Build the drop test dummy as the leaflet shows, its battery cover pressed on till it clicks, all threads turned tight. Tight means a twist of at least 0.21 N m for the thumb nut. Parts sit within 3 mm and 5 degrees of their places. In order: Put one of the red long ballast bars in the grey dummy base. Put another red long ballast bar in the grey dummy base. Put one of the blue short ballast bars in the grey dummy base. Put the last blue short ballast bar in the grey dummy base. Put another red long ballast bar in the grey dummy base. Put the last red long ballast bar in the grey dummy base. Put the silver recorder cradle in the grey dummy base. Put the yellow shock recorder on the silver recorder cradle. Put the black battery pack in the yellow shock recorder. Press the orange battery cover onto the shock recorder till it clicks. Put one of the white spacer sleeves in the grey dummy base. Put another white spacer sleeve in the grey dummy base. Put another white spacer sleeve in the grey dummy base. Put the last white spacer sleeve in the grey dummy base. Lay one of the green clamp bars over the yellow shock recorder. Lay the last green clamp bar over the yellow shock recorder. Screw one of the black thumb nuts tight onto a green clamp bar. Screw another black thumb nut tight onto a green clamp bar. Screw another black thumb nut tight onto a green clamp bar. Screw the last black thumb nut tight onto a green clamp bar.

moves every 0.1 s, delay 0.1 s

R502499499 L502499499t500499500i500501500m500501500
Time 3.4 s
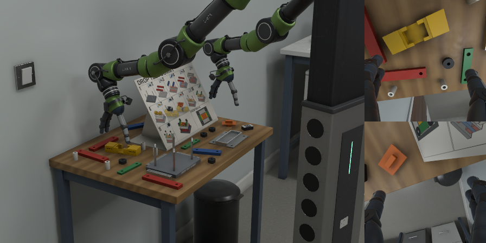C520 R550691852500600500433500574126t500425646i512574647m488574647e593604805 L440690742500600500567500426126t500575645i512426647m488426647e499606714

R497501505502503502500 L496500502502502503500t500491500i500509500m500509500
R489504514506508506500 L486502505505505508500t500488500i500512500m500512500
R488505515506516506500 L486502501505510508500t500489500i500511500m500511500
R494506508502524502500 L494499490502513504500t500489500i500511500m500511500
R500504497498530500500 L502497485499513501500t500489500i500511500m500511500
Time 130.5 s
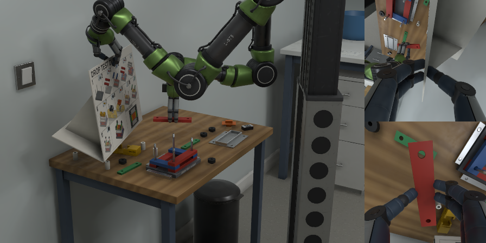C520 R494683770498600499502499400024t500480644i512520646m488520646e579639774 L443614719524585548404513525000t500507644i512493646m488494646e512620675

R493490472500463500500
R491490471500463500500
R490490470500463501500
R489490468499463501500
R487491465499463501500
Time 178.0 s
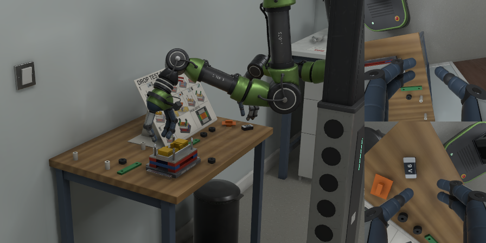C520 R570694808500600500547500412037t500472645i512527646m488527647e648625744 L485662664500600501427500432030t500524645i512477646m488477646e581628665

hold
R503499502500501500500
R508502517500504500500
R512504531500508500500
R511504530
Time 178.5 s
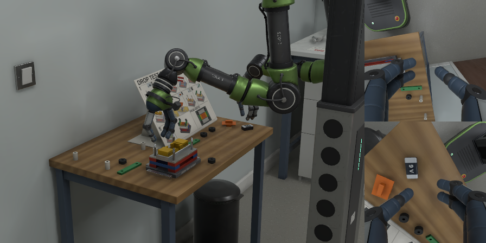C520 R570694810500600500545500411037t500472645i512527646m488527647e647625744 L485662664500600501427500432030t500524645i512477646m488477646e580628665

R507502519501505500500
hold
R502500501
hold
hold
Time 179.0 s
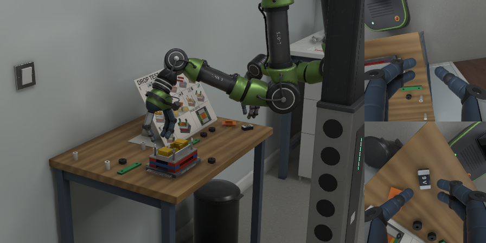C520 R573696818500600500539500408037t500472645i512527646m488527647e643626743 L485662664500600501427500432030t500524645i512477646m488477646e580628665

R500508500
R499516501
R499522501
R499523501500499500500
R500522501
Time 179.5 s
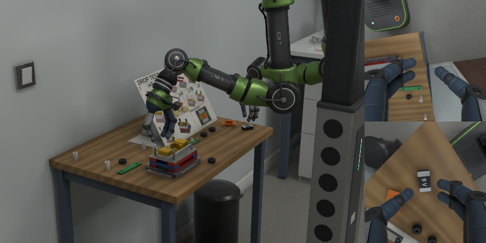C520 R573700818500600500539500408037t500472645i512527646m488527647e642627744 L485662664500600501427500432030t500524645i512477646m488477646e580628665

R501520500
R501516500
R501512499t500504500i500496500m500496500
R501507500m500495500
R501504500t500505500i500495500m500495500
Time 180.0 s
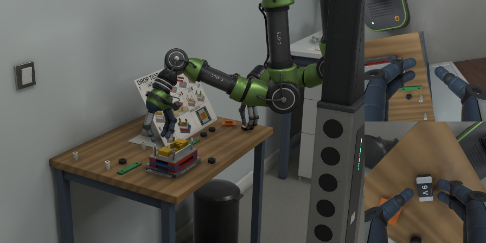C520 R572708818500600500540500408036t500473645i512526646m488526647e640627746 L485662664500600501427500432030t500524645i512477646m488477646e580628665

Rt500504500i500495500m500495500
Rt500504500i500496500m500496500
Rt500503499m500497499
Rt500510496i500493497m500491497
Rt500517493i500487495m500486495
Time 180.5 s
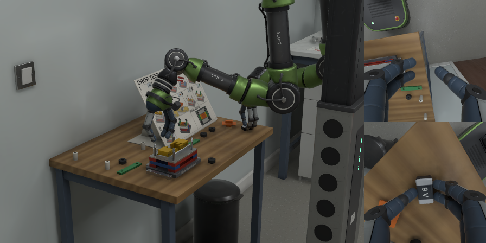C520 R572709818500600500540500408024t500479645i512520646m488520647e640627746 L485662664500600501427500432030t500524645i512477646m488477646e580628665

Rt500517493i500486495m500486495
R500494499t500517494m500485495
R500484498500499500500t500517493i500486495
R498472488500495500500
R494460473500489500500t500516494
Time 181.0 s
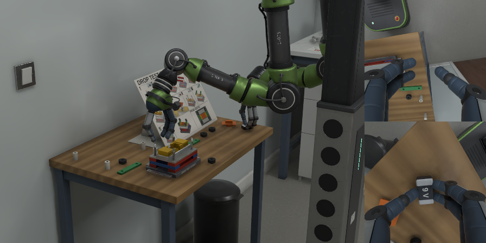C520 R572707818500600500540500408021t500481644i512519646m488519646e640627745 L485662664500600501427500432030t500524645i512477646m488477646e580628665

R486456457500483500500
R477458448500479500500
R469466443499478500500
R463474442499478500500
R458480441499481500500
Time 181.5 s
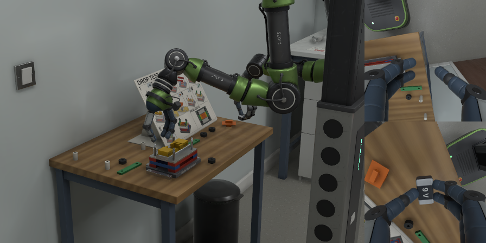C520 R566691802500600501559501420020t500481644i512519646m488519646e651625746 L485662664500600501427500432030t500524645i512477646m488477646e580628665

R456485440499484500500
R455487440499488500500
R455488440499491500500
R454486440499494500500
R454485440499496500500
